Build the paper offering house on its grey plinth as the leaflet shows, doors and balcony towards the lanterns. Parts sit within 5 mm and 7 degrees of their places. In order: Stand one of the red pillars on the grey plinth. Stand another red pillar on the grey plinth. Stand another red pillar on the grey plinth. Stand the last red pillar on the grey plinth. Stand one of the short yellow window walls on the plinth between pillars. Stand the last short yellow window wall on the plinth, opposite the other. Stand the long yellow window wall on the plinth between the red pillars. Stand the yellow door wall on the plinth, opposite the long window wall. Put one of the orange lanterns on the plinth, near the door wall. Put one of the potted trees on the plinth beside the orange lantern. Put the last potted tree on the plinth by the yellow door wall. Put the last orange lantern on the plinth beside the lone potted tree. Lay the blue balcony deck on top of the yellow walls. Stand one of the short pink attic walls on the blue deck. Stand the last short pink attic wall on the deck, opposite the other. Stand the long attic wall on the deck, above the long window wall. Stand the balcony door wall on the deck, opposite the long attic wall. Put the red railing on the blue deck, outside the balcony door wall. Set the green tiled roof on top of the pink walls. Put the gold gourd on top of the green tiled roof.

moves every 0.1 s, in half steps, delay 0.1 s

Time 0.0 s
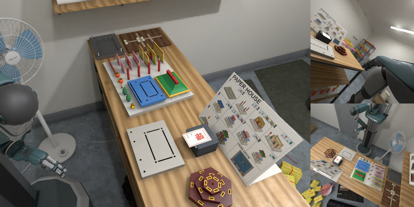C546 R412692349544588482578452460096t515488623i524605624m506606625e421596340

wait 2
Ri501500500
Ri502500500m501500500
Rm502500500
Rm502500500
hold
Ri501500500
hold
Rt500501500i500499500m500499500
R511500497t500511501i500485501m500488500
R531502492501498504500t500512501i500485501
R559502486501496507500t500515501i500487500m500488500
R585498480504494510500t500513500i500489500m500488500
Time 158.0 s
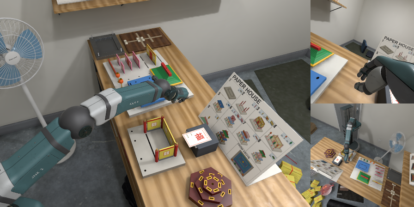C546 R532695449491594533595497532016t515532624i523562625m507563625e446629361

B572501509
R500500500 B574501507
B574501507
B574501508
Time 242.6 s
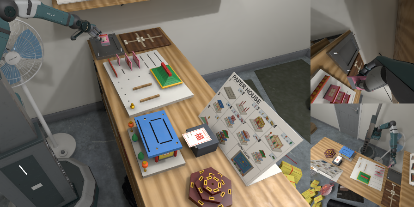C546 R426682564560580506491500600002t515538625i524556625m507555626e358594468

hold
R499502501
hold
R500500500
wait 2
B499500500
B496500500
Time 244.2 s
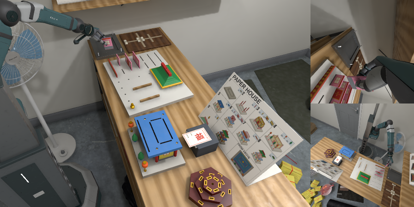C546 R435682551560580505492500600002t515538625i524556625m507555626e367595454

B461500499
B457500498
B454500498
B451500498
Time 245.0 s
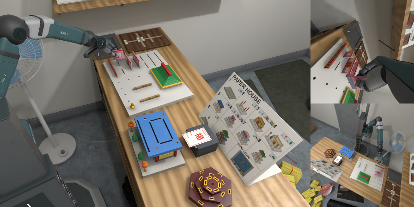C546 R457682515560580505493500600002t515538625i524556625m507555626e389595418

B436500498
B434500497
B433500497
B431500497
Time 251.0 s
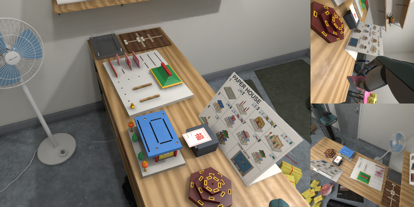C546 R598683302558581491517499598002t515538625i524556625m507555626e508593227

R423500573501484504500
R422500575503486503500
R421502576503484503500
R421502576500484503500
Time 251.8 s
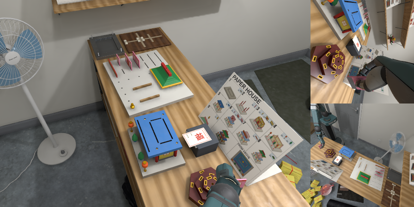C546 R566683333555583504495498600002t515538625i524556625m507555626e499596239

R421500576501486501500
R419502575501486501500
R419500575500486503500
R421502573500486503500
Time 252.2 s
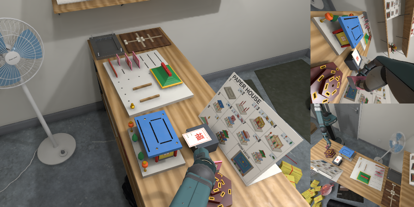C546 R549684350553584510484498599002t515538625i524556625m507555626e494600246

R422502575501488504500
R422502575501488504500
R419504575500488503500
R419504575501488501500
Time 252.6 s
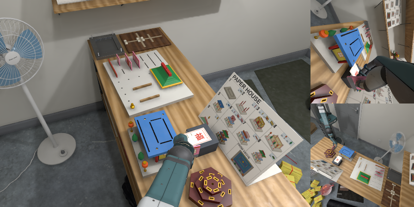C546 R533684366550586515475497597002t515538625i524556625m507555626e490607254

R422508572501488501500
R428512566500490503500
R445516552500492503500
R462516535
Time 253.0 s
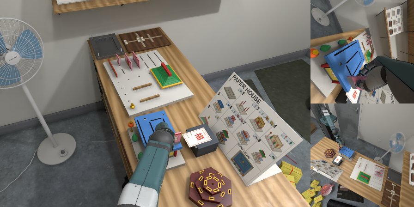C546 R518686380546587518467497595002t515538625i524556625m507555626e485618262

R480510517
R493504504
hold
R497500500501500499500
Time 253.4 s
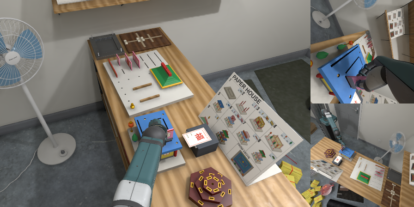C546 R514688384546587520466497594002t515538625i524556625m507555626e484620264

hold
R500500500500500500500
hold
hold
hold
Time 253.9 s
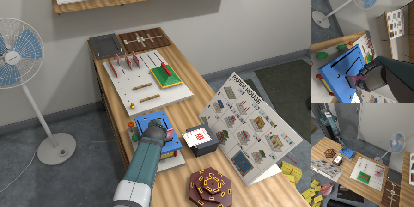C546 R514688384546587520466496594002t515538625i524556625m507555626e484620264

R501502499
R501508499
R500514500
R500518500
R500518500
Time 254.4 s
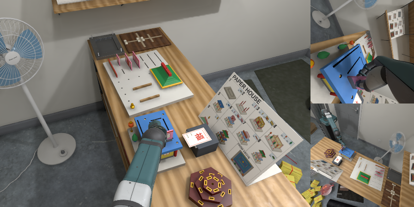C546 R514691384546587520466496594002t515538625i524556625m507555626e485621264

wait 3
Rt501502499
Rt500501500i500499500m500499500
Rt500499500i500501500m500501500
Rt500497500i500504500m500504500
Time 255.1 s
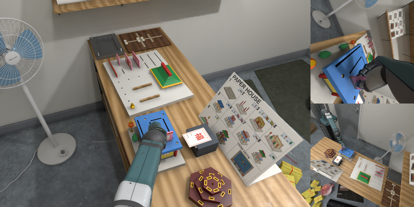C546 R514692384546587520466496594003t515537625i524556625m507556626e485621264

Rt500495500i500506500m500506500
Rt500494500i500506500m500507500
Ri500503500m500504500
hold
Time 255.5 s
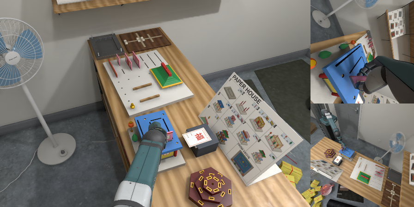C546 R514692384546587520466496594016t515532625i524562625m507563626e485621264

R500498500
R500480500
R500456500
R506434494500504503500
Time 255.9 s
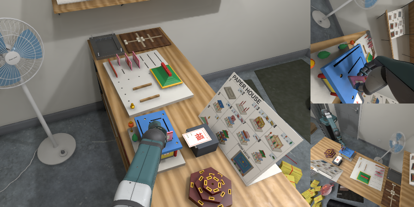C546 R514688384546587520466496594016t515531625i524562625m507563626e484619264

R517424486500508506500
R540436472503518511500
R561460459503526517500
R569480451503532520500
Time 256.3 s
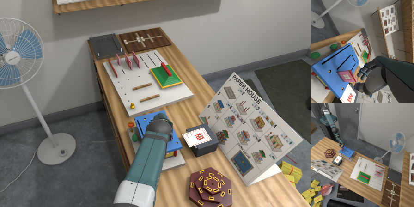C546 R521675378541590516478493597016t515531625i524562625m507563626e487612258

R572488451504532521500
R571492449504532521500
R572496451504532518500
R574498449506532520500
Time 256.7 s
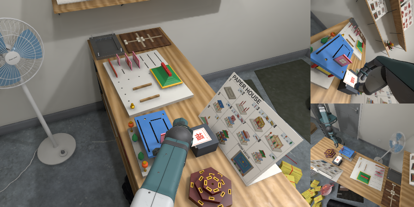C546 R536673367530595511503488599016t515531625i524562625m507563626e492606252

R572500448506532520500
R572498448506532520500
R571500449507532518500
R572500451507532518500
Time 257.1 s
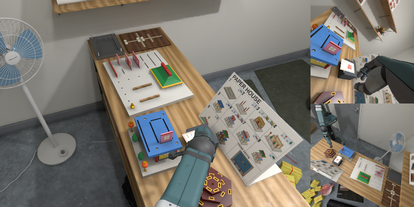C546 R550674356519598510529485594016t515531625i524562625m507563626e497602247

R571500449506532517500
R571500449507532518500
R569500448508532517500
R569500448510532516500
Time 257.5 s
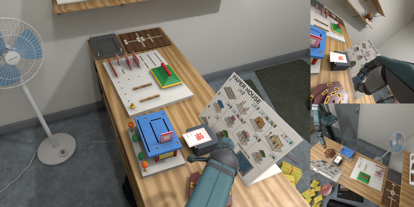C546 R564674346508599512553486583016t515531625i524562625m507563626e502601242

R571500449510532516500
R569502448508532517500
R569502448508534517500
R571500446510534516500
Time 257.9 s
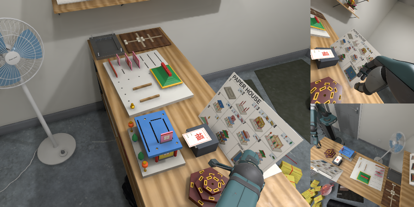C546 R578674335499598518574488567016t515531625i524562625m507563626e507600238

R571500446511532514500
R568502446511532514500
R568502446511532514500
R568500446511532514500
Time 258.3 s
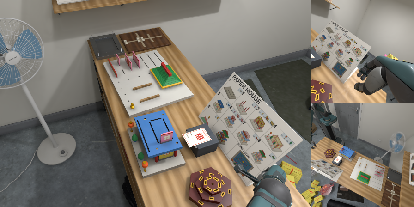C546 R593674325494596527589492546016t515531625i524562625m507563626e512601234

R565500449510530513500
R552500459510524510500
R537500472507518507500
R518500484
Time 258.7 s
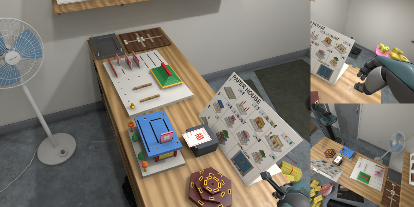C546 R603674317492593535596497528016t515531625i524562625m507563626e516602231

hold
R503500497
R501500499500500500500
R499500501
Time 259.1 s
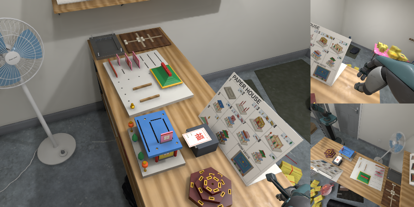C546 R604674316493593535596498527016t515531625i524562625m507563626e517602231

B500500507
B500500520
B500500535
R497500500 B500500549
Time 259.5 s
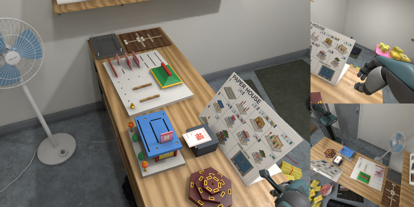C546 R596674323490593535595498532016t515531625i524562625m507563626e514602234

R497500500 B500500559
R499500501 B500500568
R499500501 B500500572
B500500574
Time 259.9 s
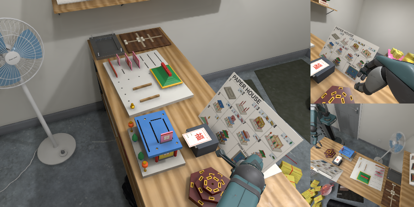C546 R565674345484593532587498550016t515531625i524562625m507563626e501602241

B500500573
B499500569
B499500561
B500500551
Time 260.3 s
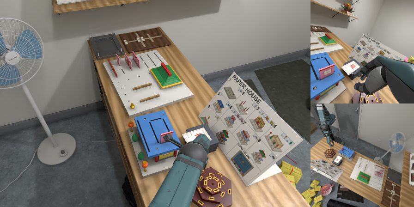C546 R528674360478593528575498567016t515531625i524562625m507563626e487602246

R500500500 B500500539
R500500500 B499500524
R504500499 B500500510
B502500501
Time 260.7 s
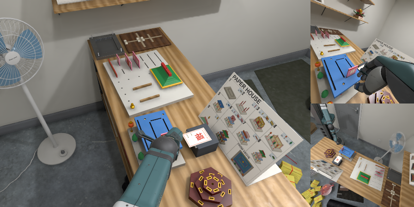C546 R514674364476593526569498572016t515531625i524562625m507563626e482602247

B506500498
R499500501 B511500496
B516500495
B521500493
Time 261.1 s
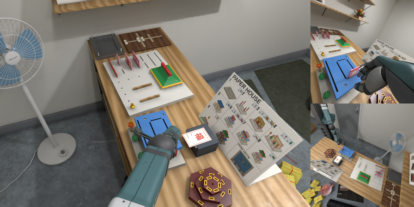C546 R511674367476593526569498572016t515531625i524562625m507563626e479602250

B525500492
B530500491
B534500490
B538499490
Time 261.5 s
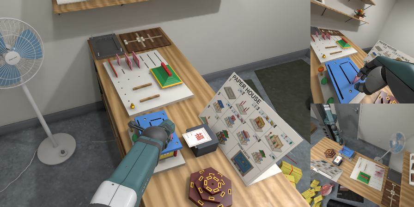C546 R507674376476593527570498571016t515531625i524562625m507563626e472602259

B542499489
B547499490
B550499490
B553499489
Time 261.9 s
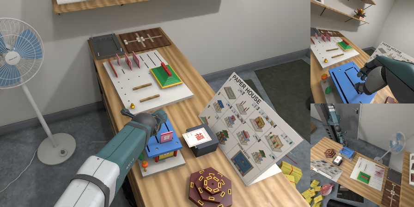C546 R500674389477593528573498569016t515531625i524562625m507563626e462602274

B557499489
B560499488
B563499488
B565499487
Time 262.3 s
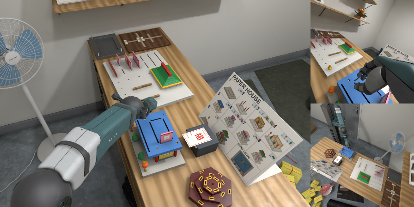C546 R491674407478593528575498566016t515531625i524562625m507563626e448602293

B568499487
B570499486
B572499486
B573499486
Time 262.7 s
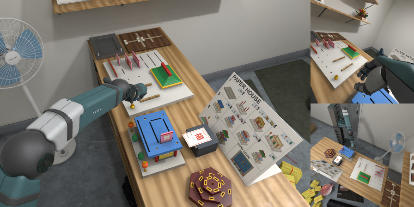C546 R481674429479593529578498563016t515531625i524562625m507563626e434602316

B574499486
B576499485
B576499484
B576499484
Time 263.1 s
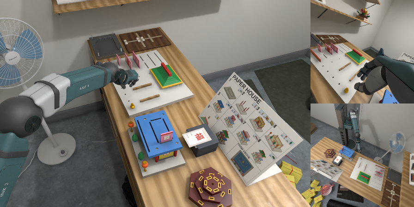C546 R471674452481593530581498559016t515531625i524562625m507563626e419602342

B577499484
B576499485
B576499485
B575499485
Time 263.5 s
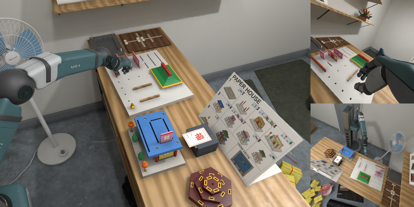C546 R463674477482593531583498555016t515531625i524562625m507563626e405602369

B574499485
B572499485
B571499486
B569499486
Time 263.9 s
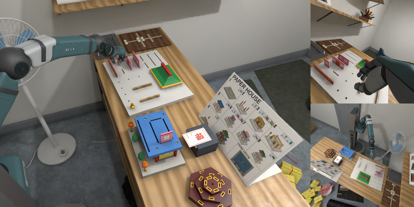C546 R456674500484593532586498552016t515531625i524562625m507563626e394602396

B567499487
B564499487
B561499488
B558499489
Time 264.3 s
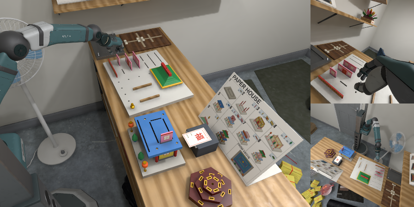C546 R450674522485593532588498548016t515531625i524562625m507563626e384602419

B556499490
B552499490
B548499491
B544499492
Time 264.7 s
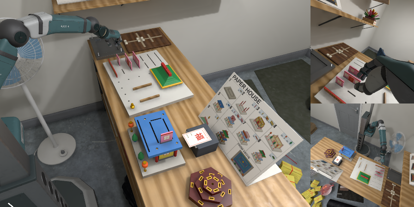C546 R447674539486593533589498545016t515531625i524562625m507563626e377602439

B541499493
B537499494
B532500495
B527500496
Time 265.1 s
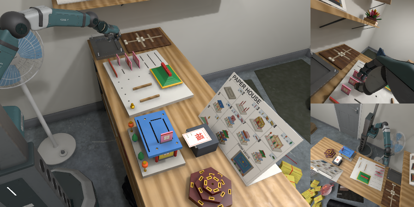C546 R444674552487593533590498543016t515531625i524562625m507563626e373602453

B523500495
B519500495
B514500497
B509500498
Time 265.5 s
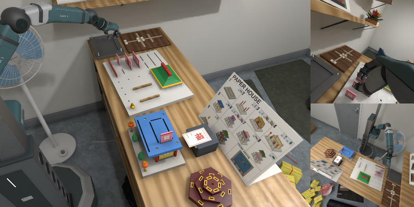C546 R443674559487593533591498542016t515531625i524562625m507563626e370602461

hold
hold
hold
hold
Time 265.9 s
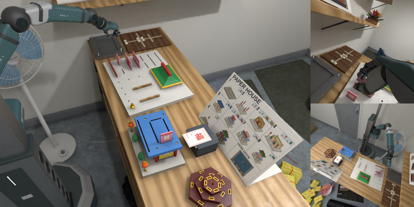C546 R443674559487593533591498542016t515531625i524562625m507563626e370602461

hold
R503518503
R508540506
R513568510501502501500
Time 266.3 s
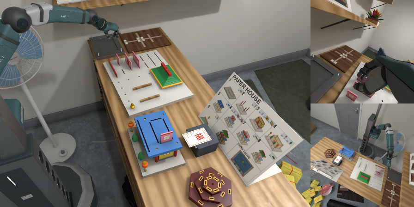C546 R443678559487593533591498542016t515531625i524562625m507563626e371604463

R514588511
R514596511503502500500
R514594511503502500500
R510576507
